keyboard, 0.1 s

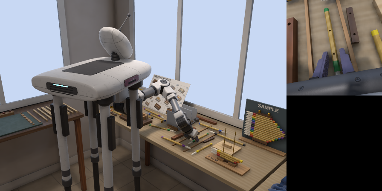R 342 868 1581, 49 76 43, 66 0 -75, 26. Base. Camera 1665, 0 33 94, 100 1 0

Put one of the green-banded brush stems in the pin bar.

> x26
